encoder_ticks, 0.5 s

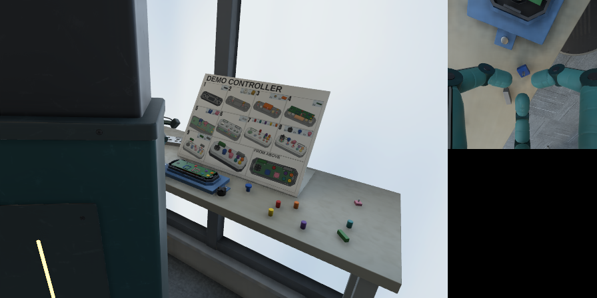R joints -6 -12 123 -32 -86 -130, 344 -32 32, 0 0 -100, -65 76 0, 26, tips 0 -23 136, 18 10 136, -18 11 136. Torso joints 660. Base. Camera -400 -141 376, 91 -15 -38, -14 -99 6
1982,1907,3447,1683,1073,572,26,0,-23,136,18,10,136,-18,11,136,660,0,0,2048

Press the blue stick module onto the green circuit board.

1983,1904,3429,1687,1094,580,26,0,-21,137,19,10,137,-18,10,137,660,0,0,2048
